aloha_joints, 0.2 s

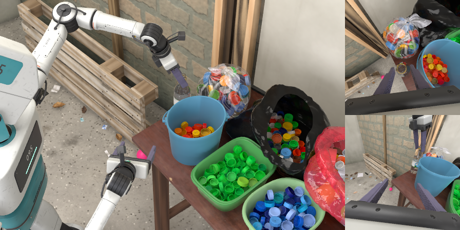R joints 46 4 -57 95 -113 54 -23, 410 241 146, 3 90 -43, 100 -4 0, 96. L joints -29 111 28 91 -88 68 43, 515 542 201, 36 19 -91, 48 -88 0, 52. Torso joints 278. Camera 712 -968 1654, -10 67 -74, 99 15 0
[-0.514, 1.941, 0.486, 1.582, -1.529, 1.194, 0.744, 0.41, 0.803, 0.064, -0.992, 1.662, -1.973, 0.938, -0.409, 0.75, 0.278]

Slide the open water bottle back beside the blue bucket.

[-0.514, 1.941, 0.486, 1.581, -1.527, 1.194, 0.743, 0.41, 0.803, 0.064, -0.992, 1.661, -1.973, 0.938, -0.409, 0.75, 0.278]
